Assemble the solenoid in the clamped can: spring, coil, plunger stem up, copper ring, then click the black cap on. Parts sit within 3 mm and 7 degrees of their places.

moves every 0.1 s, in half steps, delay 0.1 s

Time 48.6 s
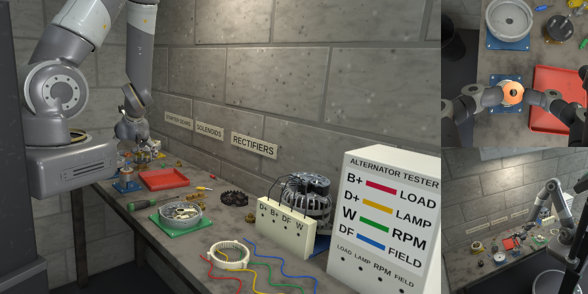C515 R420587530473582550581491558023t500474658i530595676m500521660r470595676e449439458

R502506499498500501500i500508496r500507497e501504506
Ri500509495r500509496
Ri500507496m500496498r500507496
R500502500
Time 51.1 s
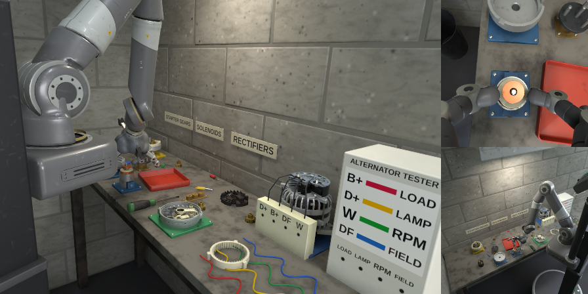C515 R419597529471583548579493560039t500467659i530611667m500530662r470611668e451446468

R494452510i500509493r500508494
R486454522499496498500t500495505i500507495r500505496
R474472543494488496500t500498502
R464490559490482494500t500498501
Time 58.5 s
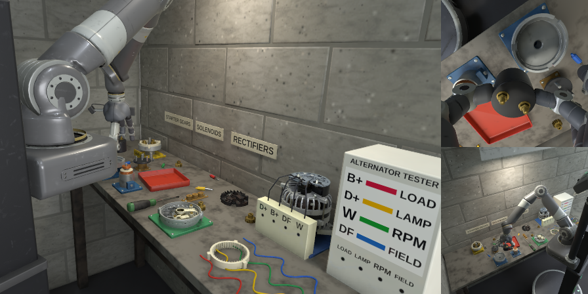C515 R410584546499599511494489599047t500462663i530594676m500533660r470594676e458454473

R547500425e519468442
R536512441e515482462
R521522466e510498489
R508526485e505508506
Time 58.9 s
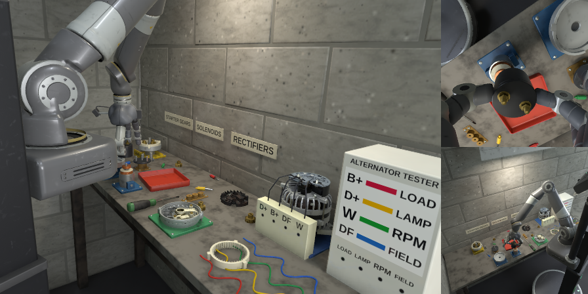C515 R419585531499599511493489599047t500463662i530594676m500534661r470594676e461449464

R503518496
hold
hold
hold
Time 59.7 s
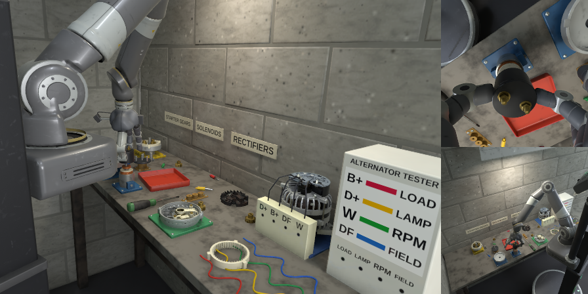C515 R420588530499599511493489599047t500463662i530594676m500534661r470594676e462450465

R498530501497500504500
R500528500
R499524498
R499518498501500502500
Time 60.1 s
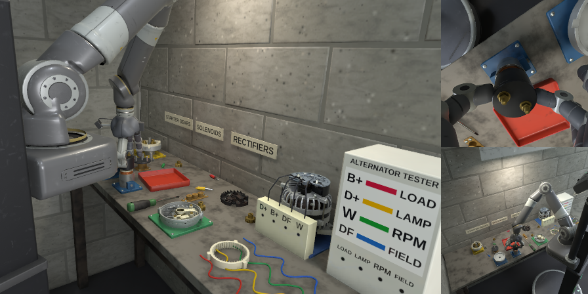C515 R419595530498600509494491599047t500463662i530594676m500534661r470594676e463454469

R502516499
R502516499
R498518501
R498518501
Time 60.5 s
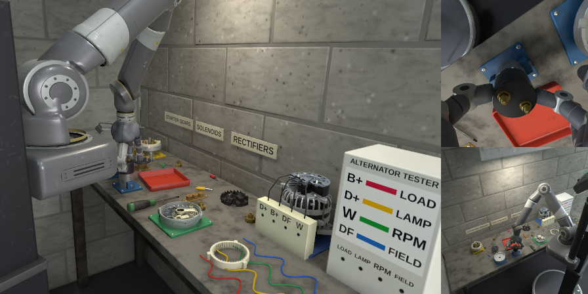C515 R419599529497600509494491599047t500463662i530594676m500534661r470594676e463456471

R500520500
R500524500
Rt500514498m500474488
hold
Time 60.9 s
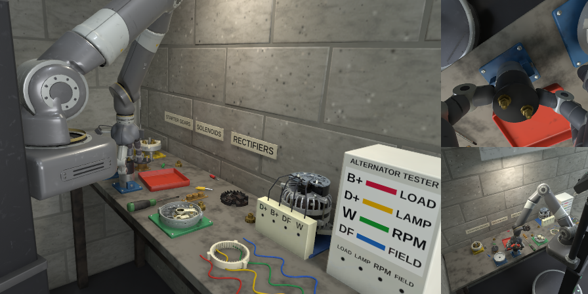C515 R419601529497600509494491599047t500464659i530594676m500535661r470594676e463457473

hold
R501516502
R500520500m500476491
R500522500
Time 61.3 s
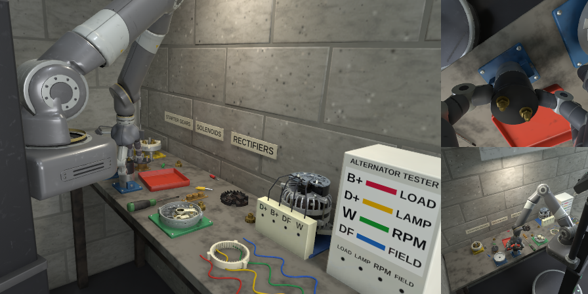C515 R419601530497600509494491599047t500463661i530594676m500533658r470594676e463458473

R500522500e503514512
Re504512509
hold
hold
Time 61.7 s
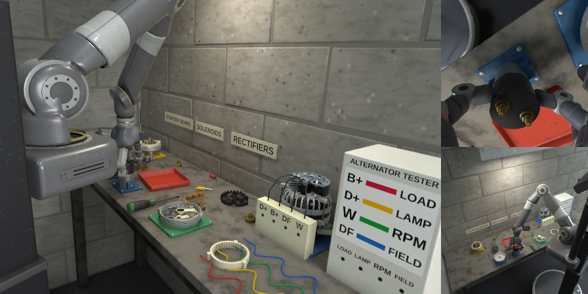C515 R419603530497600509494491599047t500462661i530594676m500533658r470594676e463459474

R502504499
R502498499
R502498499
hold
hold
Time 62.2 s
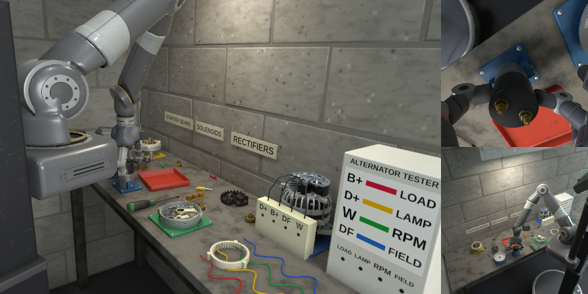C515 R419602530497600509494491599047t500462662i530594676m500532659r470594676e463459474

R500500500
hold
hold
hold
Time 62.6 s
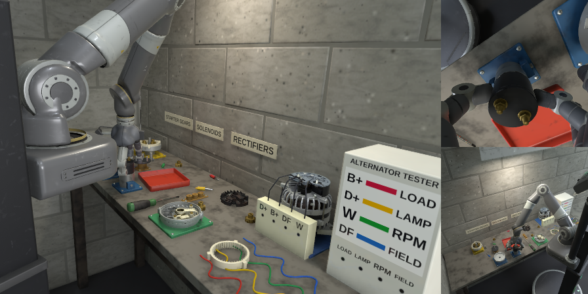C515 R419601530497600509494491599047t500461663i530594676m500532659r470594676e463458474

R500500500
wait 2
Rt500518494m500478491
Rt500517494m500479492
R500502500t500509497m500489497
R500504500500502500500t500500501m500499500
Rt500499501m500501500
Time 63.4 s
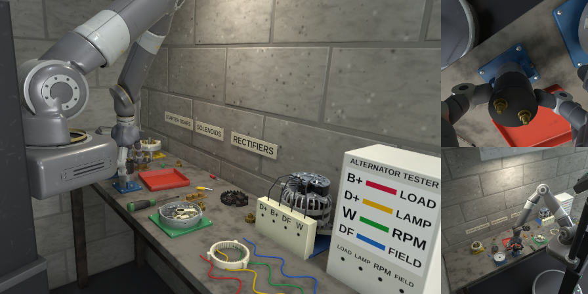C515 R419601530497600509494491599048t500461663i530594676m500533659r470594676e463458474

R500504500500502500500t500496505m500502502
R500504500500504500500t500496506m500502505
Rt500494509i500510495m500507513r500510495
R500498500502502499500t500497505i500516492r500516492
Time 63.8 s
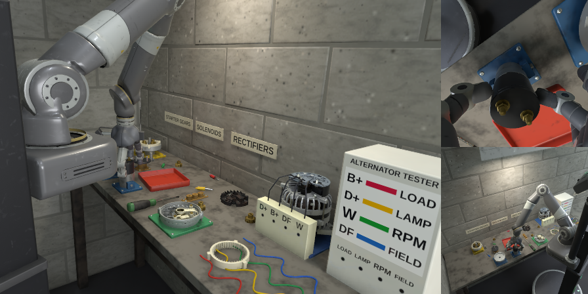C515 R419602530497600509496491600056t500457668i530594676m500536663r470594676e463459474

R500498500500502500500t500497502i500522488r500522488
R500490500t500500499i500516490r500516490
R500474500500500500500t500501498i500514490r500514490
R501454497500498500500i500509493r500509493
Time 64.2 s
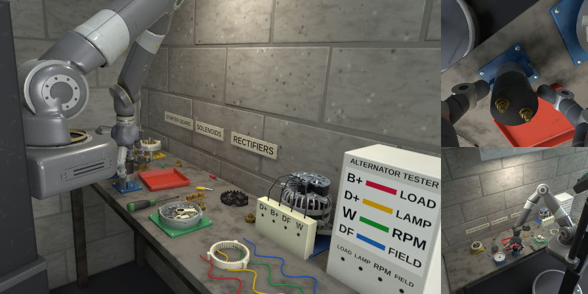C515 R419600530497600509497491600066t500453672i530616664m500542672r470616664e463458473

R499436498500496500500t500502498i500506495
R500438500500496500500i500502498
R500454500500496500500i500501498r500501498
R501474502i500503497r500501499
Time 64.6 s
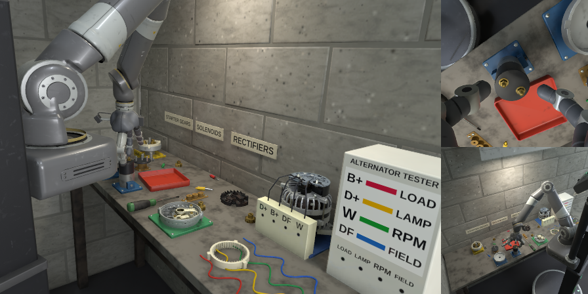C515 R419588529497599510495490599063t500455670i530622660m500542673r470624658e462451466

R501490502i500505496
Ri500503497
Ri500503497
hold
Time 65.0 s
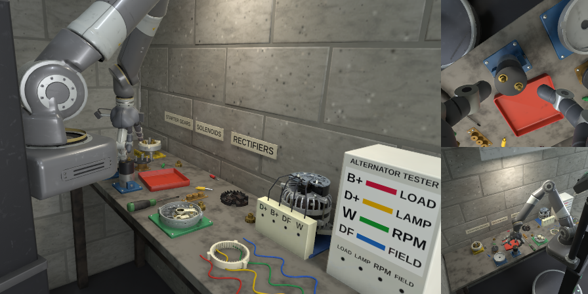C515 R419586530497599510494490599063t500456670i530624658m500542673r470625657e462449463

hold
R500502500497490499500t500502497m500496493
R500502500497476499500t500509491m500489488e517514503
R500502500497466499500t500512488m500489489
R502502499497460499500m500490494
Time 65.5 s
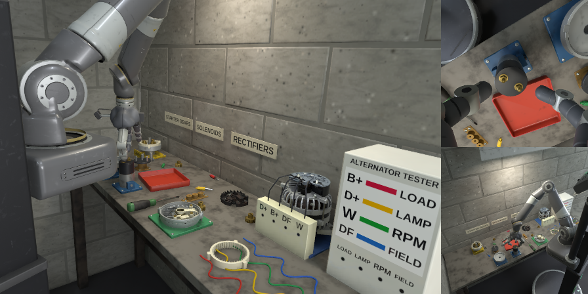C515 R419586530497600508485492599055t500459667i530625657m500537666r470625657e464451464

R499504498496458497500m500492498
R500504500496456497500t500502498m500487499
R498502501496456497500t500502501m500494500
R500502500496458497500t500504502m500495500
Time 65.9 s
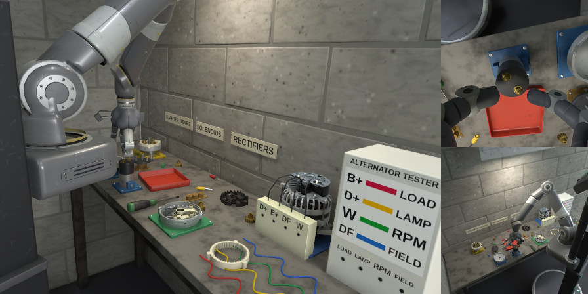C515 R419587530496600505455494589032t500469656i530625657m500524660r470625657e467454465

R500504500498458496500t500507501m500497500e511516508
R500504500498456496500t500501500m500497499
R500502500498456496500t500505498i500496504m500490496r500496504
R498502501498458496500t500504500i500501500m500499500r500500499
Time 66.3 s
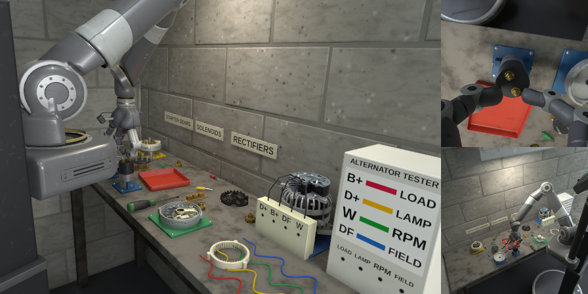C515 R419587529498600501428497569022t500473658i530625657m500519660r470625657e469457467

R497502499498466496500t500505500r500501499
R500502500498474496500t500504501r500502498
R500502500499486498500t500501499i500500499m500498499
Rt500505497i500497502m500490495r500494505
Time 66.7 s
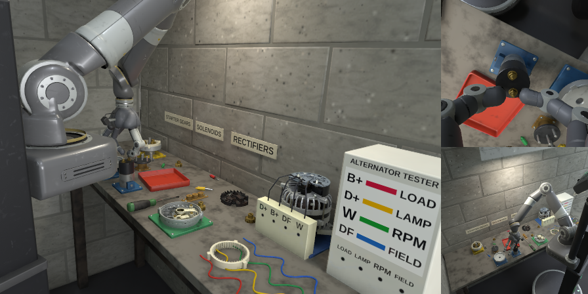C515 R419588529500600500412500547016t500477658i530624658m500517660r470625657e468458469

Rt500502499i500501499m500498499r500500501
Rt500502501i500505496m500504502
Ri500508493
R502508499i500504496m500504502
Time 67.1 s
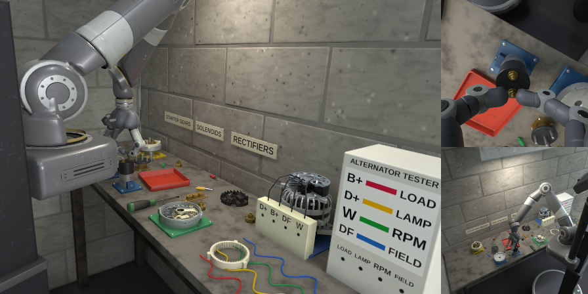C515 R419588529500600500411500546010t500480657i530621661m500514658r470623658e468458469

R502516499r500501499
R499518498
R498518501
R500518500
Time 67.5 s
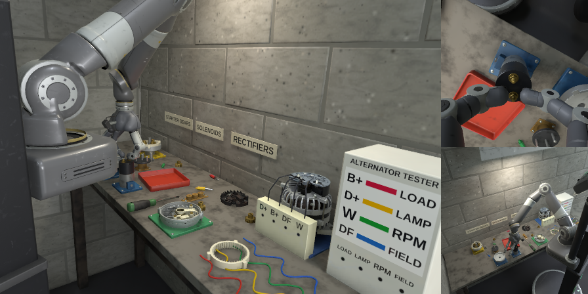C515 R419591529500600500411500546014t500480658i530625657m500517660r470624657e468460470

R502518499
R500518500
R500524500e508518512
R500530500
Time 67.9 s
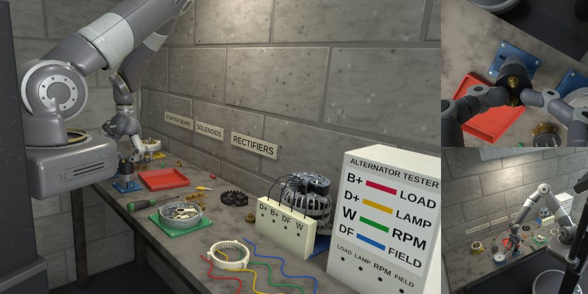C515 R419593529500600500411500546014t500480657i530625657m500518659r470625657e468461472

R501534497t500501501i500499501m500499501r500499501
R501534497t500504500i500495505m500494499r500495504
Rt500507499i500493506m500488497r500493506
R499532498t500512497i500493506m500481493r500492506
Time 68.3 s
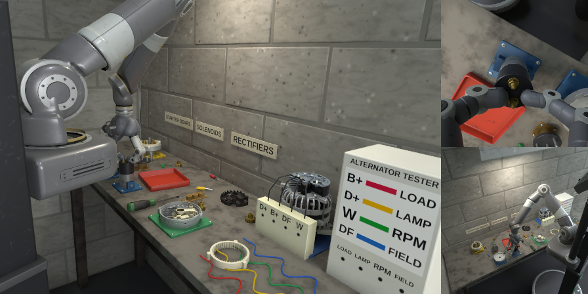C515 R419594529501600501411500546012t500481654i530623659m500516656r470622659e469462473

Rt500512498i500492506m500484494r500492506
R495524503t500508500i500494505m500491497r500494505
R495512503t500500507i500498501m500502505r500499501
R496500502t500483516i500506495m500517512r500506495
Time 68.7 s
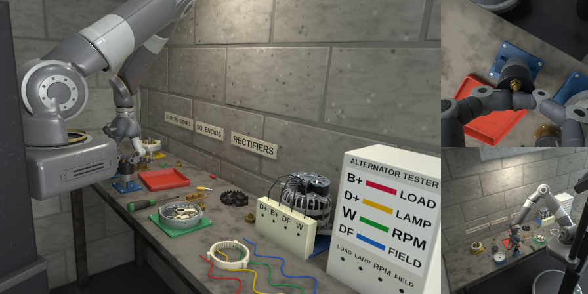C515 R420595529501600500411501546000t500487650i530615665m500505652r470614665e469462473

R496490502t500474518i500509492m500535519r500511492
R497484499t500471516i500513489m500537516
R503488496501500502500t500468512m500535512
R502494499502500504500t500471506i500505496m500531508r500502498
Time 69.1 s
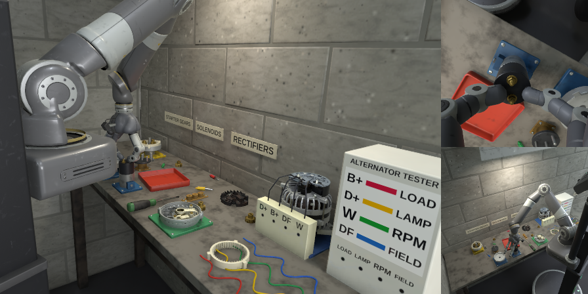C515 R419591529500600500411500546029t500473664i530619662m500525666r470622659e468460471

R502494499503500505500t500474503i500502498m500510502
R502490499503500505500t500494500m500496499
R502490499503500505500t500502501m500491498
Rt500510499m500493499
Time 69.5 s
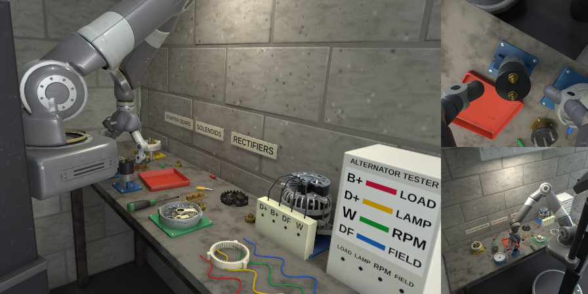C515 R419590529497600502411497546081t500445671i530624657m500549673r470624657e470459468

R501498502502500504500
R500498500503500505500t500506499
hold
R500502500502500504500
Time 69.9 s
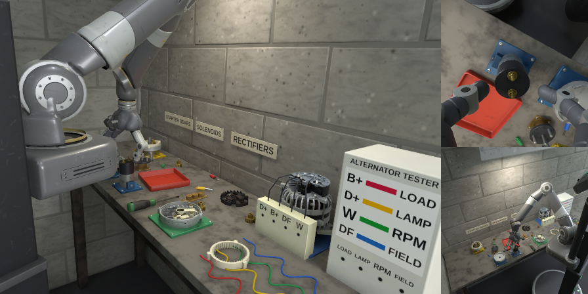C515 R419589529494600503411493546066t500454670i530625657m500543672r470624657e472459466

R498504501503500505500
R500508500
R502514499501500502500
R500520500
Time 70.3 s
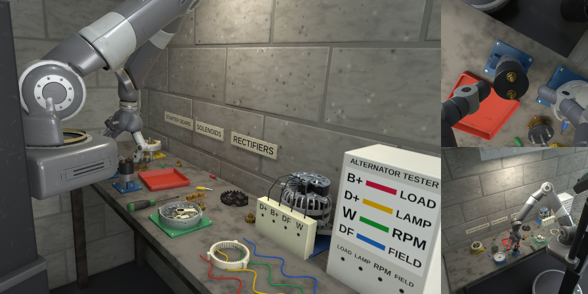C515 R419590529491600505412490546064t500455670i530625657m500543672r470624657e474460465

R500526500
R500526500
R500522500e507516510
R500518500
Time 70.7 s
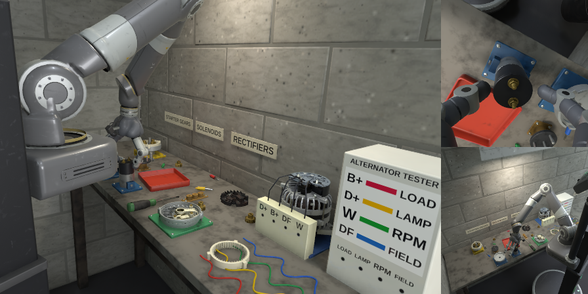C515 R419595530491599505412490546064t500455670i530625657m500543672r470624657e475464468

R502514499
hold
R500502500
hold
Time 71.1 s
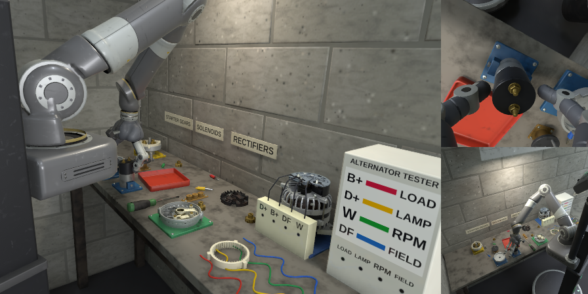C515 R419598530491599505412490546064t500455670i530625657m500543672r470624657e475465469

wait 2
Rt500505495m500495493
Rt500506492
Rm500495493
Rt500502495m500496493
Rt500498504m500496495
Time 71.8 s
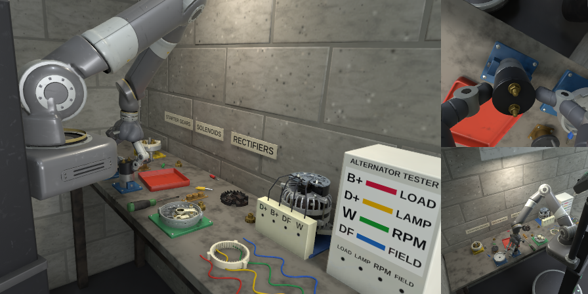C515 R419598529491599505412490546054t500460664i530625657m500537665r470624657e475465469

Rt500496506m500500499
Rt500500504i500499501m500498501r500499501
Rt500504501i500494505m500495500r500496504
Rt500508496i500493506m500490496r500493506
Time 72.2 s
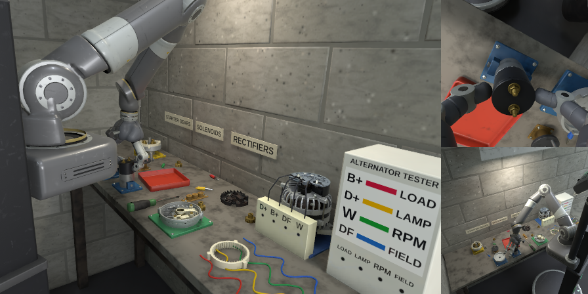C515 R419598530491599505412490546054t500458667i530625657m500536662r470624657e475465469

Ri500493506r500492506
Ri500492506r500492506
Ri500492506r500492506
Ri500492506r500492505
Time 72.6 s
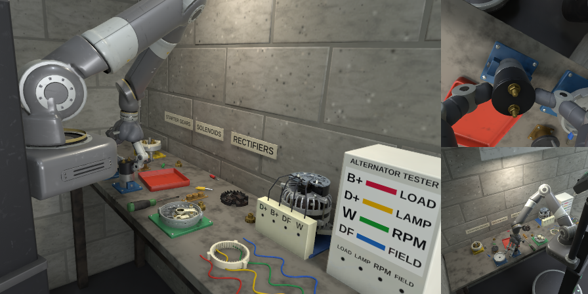C515 R419598530491599505412490546050t500460665i530617664m500534661r470616664e475465469

Ri500492505r500492505
Rt500505499i500492505r500492505
Ri500493504r500492505
Ri500493504r500492505
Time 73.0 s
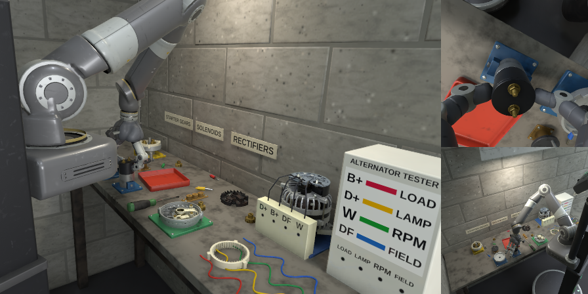C515 R419598530491599505412490546050t500460664i530607671m500534661r470607670e475465469

Rr500491504
R499498498
Ri500497501r500495502
hold
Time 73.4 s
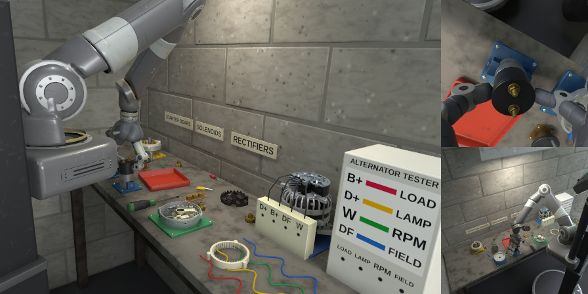C515 R419598530491599505412490546050t500460665i530600674m500533661r470596675e475465469

Ri500497501
Ri500496501
R501496497
R502494499
R500494500
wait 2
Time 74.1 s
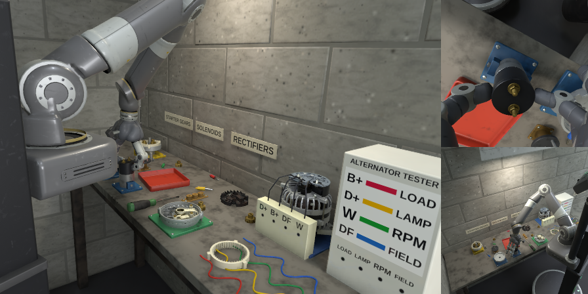C515 R419598529491599504412490546050t500460665i530594676m500534661r470594676e475465469

hold
Rt500503499m500496498
R502496499500502500500t500500499m500499500
Rt500499501m500501502
R499498498500502500500t500497505m500503505
R499500498500504500500t500497506m500503507
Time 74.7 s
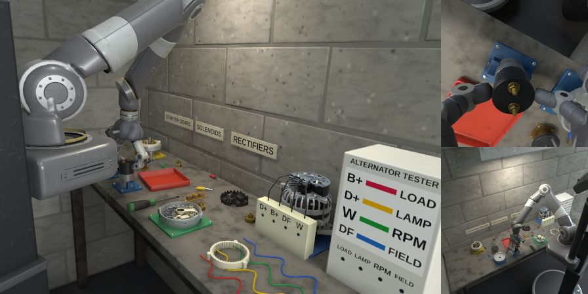C515 R419597529491599505412490547052t500459665i530594676m500535662r470594676e475465469

Rt500496507i500509496m500506509r500509496
R500500500500502500500t500498503i500519490m500505507r500519490
R500498500r500520489
R500486500t500500499i500516490r500517488
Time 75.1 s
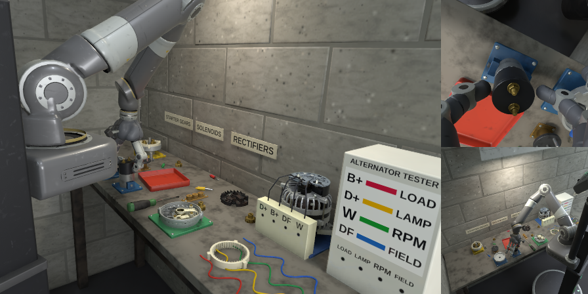C515 R419597529491599505413490548063t500455672i530602672m500541672r470603673e474464469

R500468500t500501498i500513490m500501500r500512491
R502444499500498500500t500501498i500511491r500509492
R500426500r500506495
R499420498500498500500i500504497r500502498e500468458
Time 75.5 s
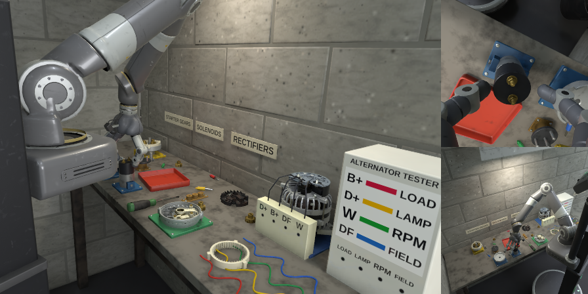C515 R419590529491599505413490548064t500455671i530620660m500543673r470622659e474460465

R500426500500496500500e501472460
R501442502r500505496
R498462501498498501500
R498482501r500503498
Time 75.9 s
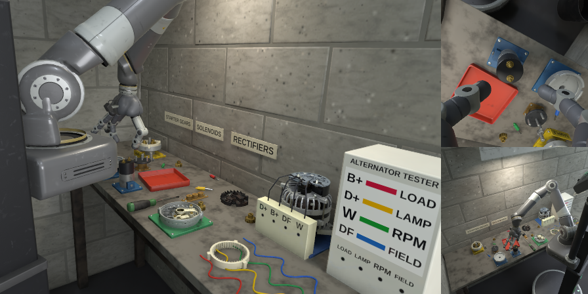C515 R419573529491599505412490546064t500456670i530625657m500543673r470623658e473453456

Rt500499500
hold
hold
hold
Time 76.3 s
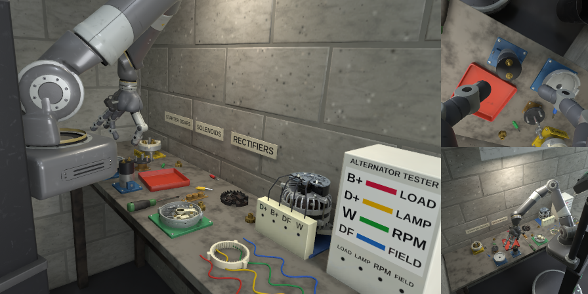C515 R419572529491599505412490546064t500455670i530624657m500543673r470624657e473453456

hold
hold
R500502500
hold
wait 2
